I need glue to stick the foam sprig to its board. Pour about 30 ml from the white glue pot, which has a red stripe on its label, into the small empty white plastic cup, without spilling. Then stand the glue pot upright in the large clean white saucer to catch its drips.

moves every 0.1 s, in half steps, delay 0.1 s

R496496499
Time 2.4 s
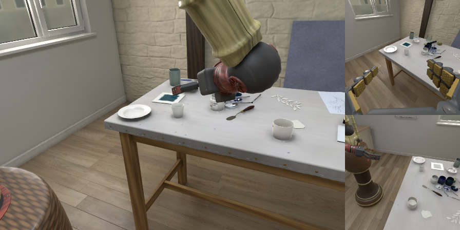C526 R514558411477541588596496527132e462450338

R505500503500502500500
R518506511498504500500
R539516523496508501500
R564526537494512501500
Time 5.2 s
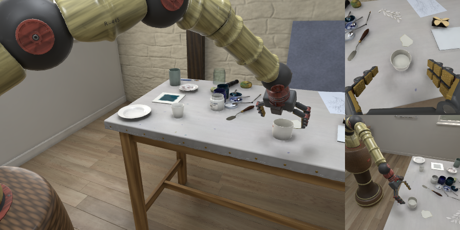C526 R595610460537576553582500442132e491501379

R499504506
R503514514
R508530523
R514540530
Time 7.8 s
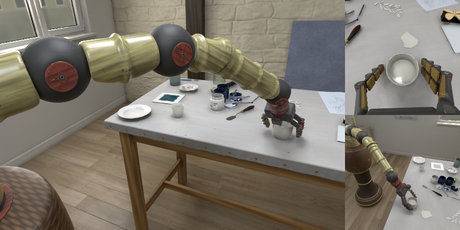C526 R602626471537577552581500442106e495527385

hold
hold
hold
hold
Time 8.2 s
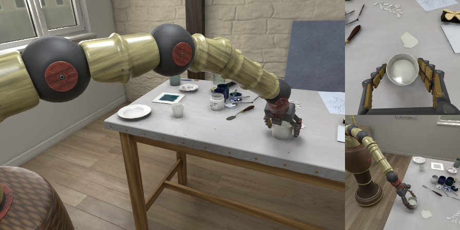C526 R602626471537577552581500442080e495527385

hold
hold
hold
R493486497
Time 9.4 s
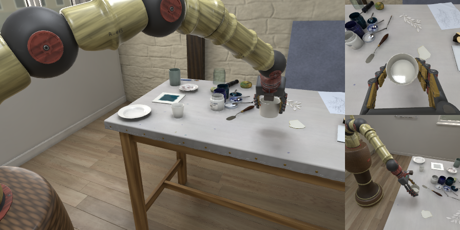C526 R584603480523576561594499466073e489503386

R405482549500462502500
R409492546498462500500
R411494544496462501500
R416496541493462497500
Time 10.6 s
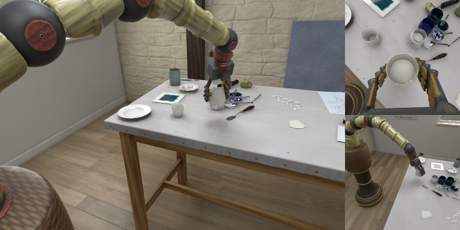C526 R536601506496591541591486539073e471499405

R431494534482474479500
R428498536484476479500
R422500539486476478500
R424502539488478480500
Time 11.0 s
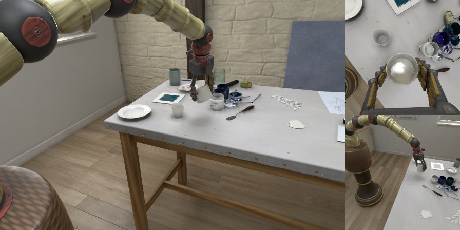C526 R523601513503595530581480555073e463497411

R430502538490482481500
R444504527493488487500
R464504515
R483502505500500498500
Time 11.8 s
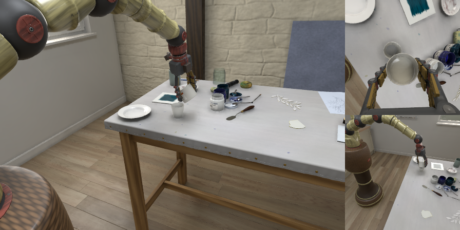C526 R508603521512596525571474566073e451496419

hold
hold
R504496497
hold
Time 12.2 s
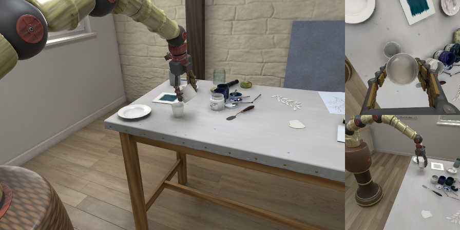C526 R508603521512596525571474566073e451496419

R503496495
hold
hold
hold
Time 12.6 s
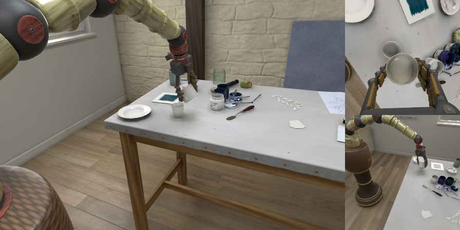C526 R509603521512596525571474566073e452497418

hold
hold
hold
hold
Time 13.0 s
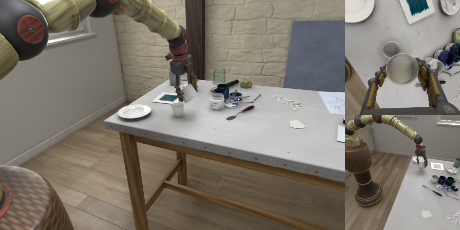C526 R508603521512596525571474566073e451497419

hold
hold
hold
R497500496494500491500
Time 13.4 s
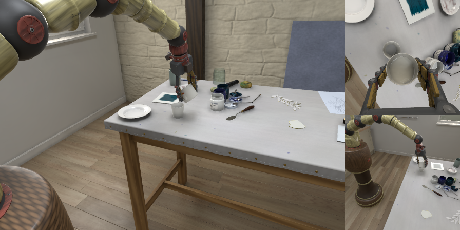C526 R508603521512596525571474566073e452497418

R494506499490500481500
R486510503486500472500
R483510505484500468500
R483510505483500467500
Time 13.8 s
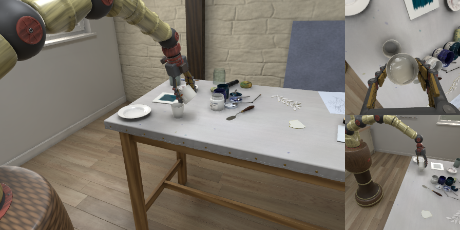C526 R507606522529595516566469569073e445499423

R486510503483500467500
R492508500486500468500
R496502499486500472500
R498500498489500476500
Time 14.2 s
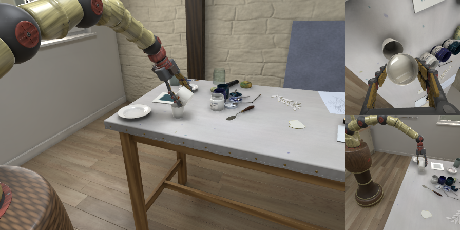C526 R505608523549587505558463572073e437505428

R496498499490500480500
R495496497493500483500
R495496497493500487500
R499496496496500491500
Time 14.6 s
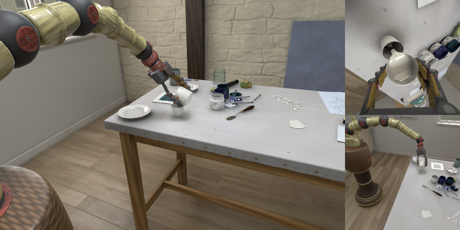C526 R504609524559581501553460575073e433509431

hold
R499498496500500498500
R497496496
R495496497
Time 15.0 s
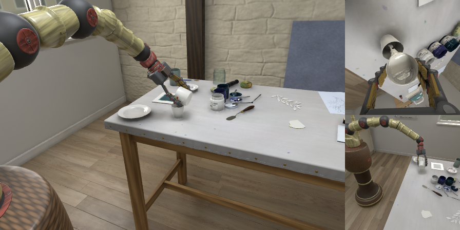C526 R504609524562579499552460575073e432511431

R494494499
R494494499
hold
R499494496
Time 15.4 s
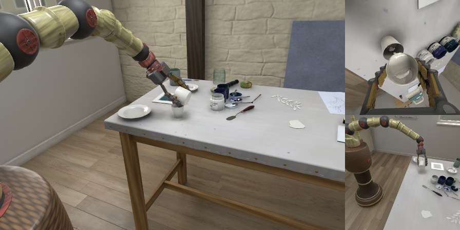C526 R502609525562579499552460575073e431511432

hold
hold
hold
R501492494504500509500
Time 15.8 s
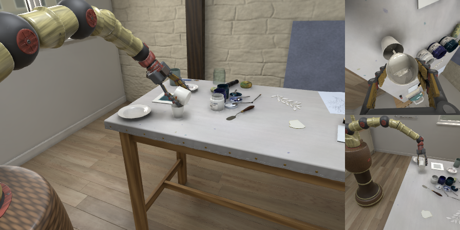C526 R502608525562579499552460575073e431511432

R503492493510500520500
R505488493514500528500
R505488493516500530500
R503486495516500532500
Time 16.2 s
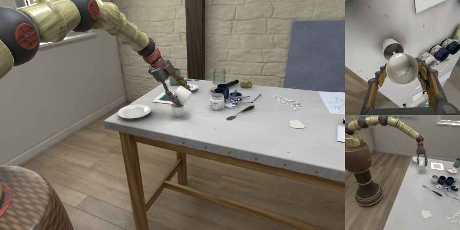C526 R503608524549587505558463572073e435506429

R503484493516500532500
R503484495516500532500
R503484495516500532500
R503490493516500532500
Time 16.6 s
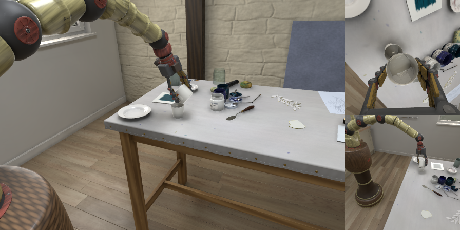C526 R503605524529595516566469568072e442499424

R503492495518500531500
R503494495515500528500
R497496496513500524500
R472496503512500522500
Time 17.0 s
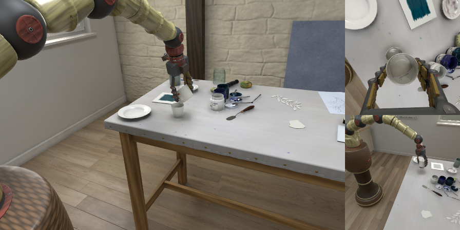C526 R504605524508596526572476565072e450498420

R443494511512502520500
R421492515513506524500
R414494517516508530500
R418496518518510531500
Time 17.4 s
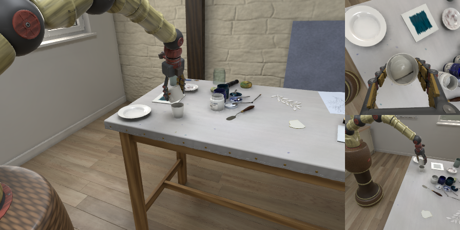C526 R491604527493593535577483561072e450495418

R422498517519510533500
R420498517519510533500
R416498518520510531500
R406500520517512525500
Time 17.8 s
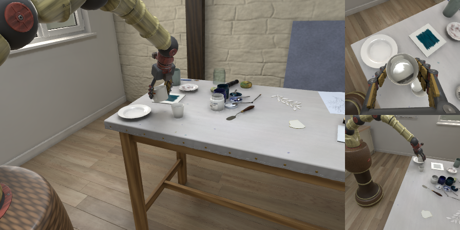C526 R471605532474582550585495552072e447491417

R398506522514514518500
R398520522508514511500
R404536520503514504500
R427550514500512502500
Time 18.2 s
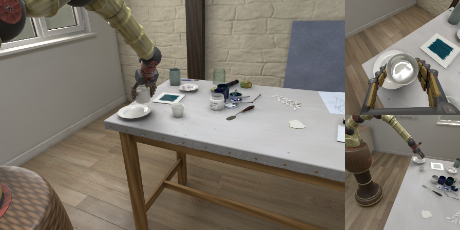C526 R452608537472577558590500544072e440490419

R452552507500508500500
R478542500
R493522497
R499508494
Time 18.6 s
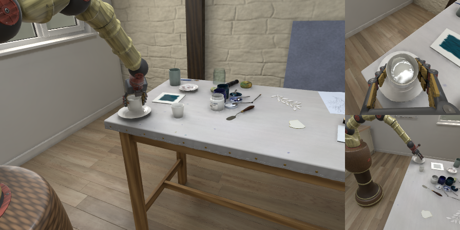C526 R443619539475577559592500539072e434496423

hold
hold
R499496496
hold
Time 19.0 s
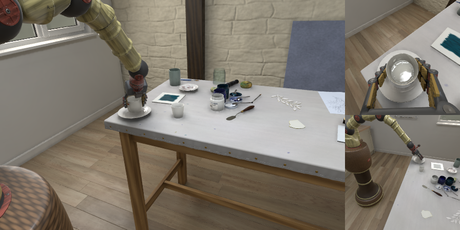C526 R443620539475577559592500539072e434496423

hold
hold
hold
hold
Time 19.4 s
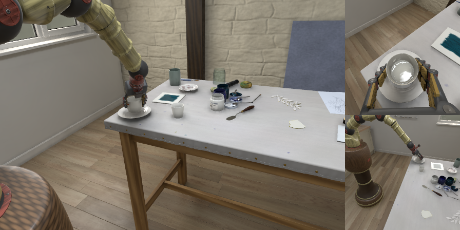C526 R443620539475577559592500539072e434496423

hold
hold
hold
hold
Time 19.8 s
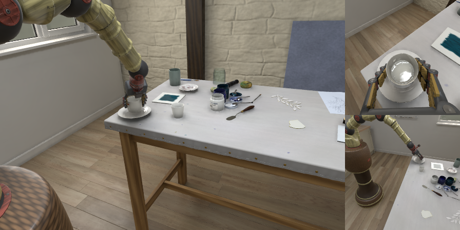C526 R443620539475577559592500539072e434496423

hold
hold
hold
hold
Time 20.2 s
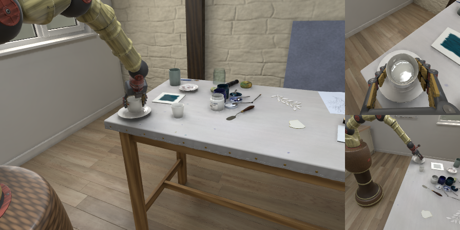C526 R443620539475577559592500539072e434496423

hold
hold
R499498496
R497504496
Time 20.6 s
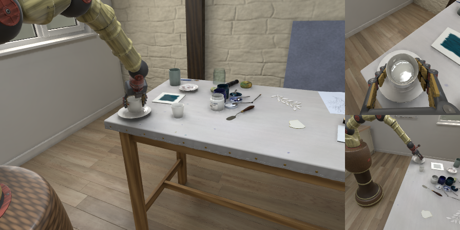C526 R443620539475577559592500539072e434496423

R497506496
R497506496
R500504498
R499506496
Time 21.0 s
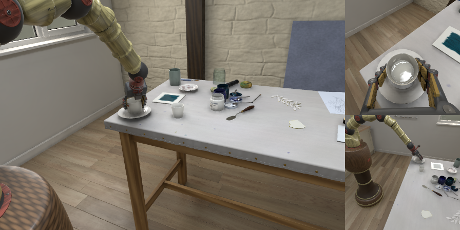C526 R442622539475577559592500539072e434497424

R499506496
R499506496
R499506496
R499508496
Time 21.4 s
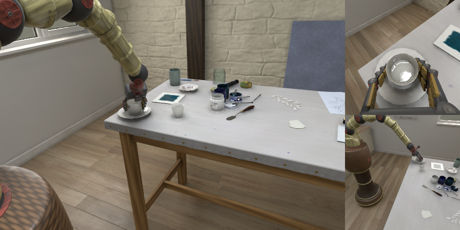C526 R442624539475577559592500539072e434499424

R499508496
R501508494
R501496494
hold
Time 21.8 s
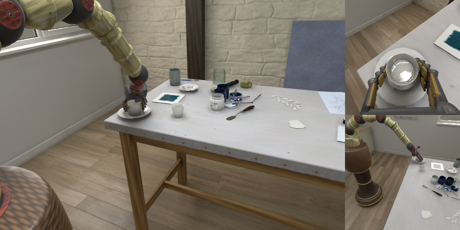C526 R442625539475577559592500539073e434501425

hold
R499496496
hold
hold
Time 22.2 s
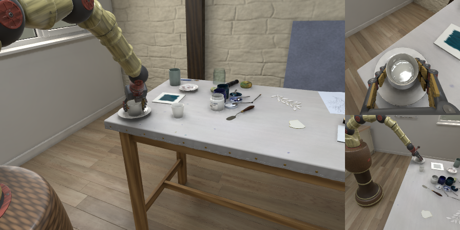C526 R442625539475577559592500539072e434500425

R499496496500500500525
hold
hold
hold
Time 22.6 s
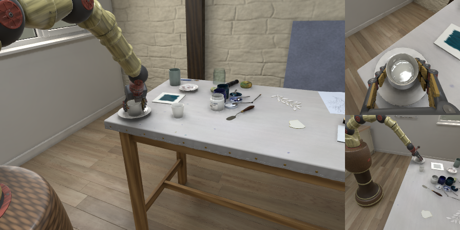C526 R442625539475577559592500539074e434500425

hold
R501496496
hold
hold
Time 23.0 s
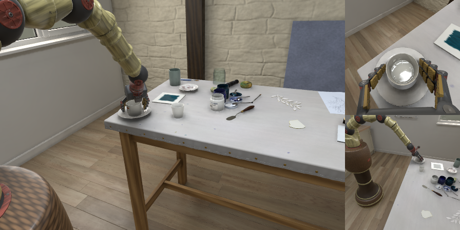C526 R442625539475577559592500539098e434500425

R501494496
R502484489
R506470480
R512444467
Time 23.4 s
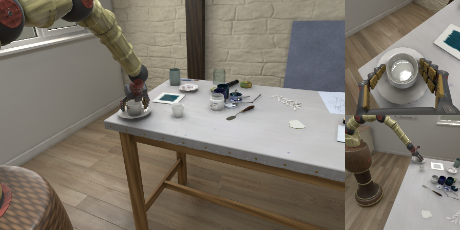C526 R443623538475577559592500539098e434497423

R518422456
R520406453
R518406454500500502500
R515416461
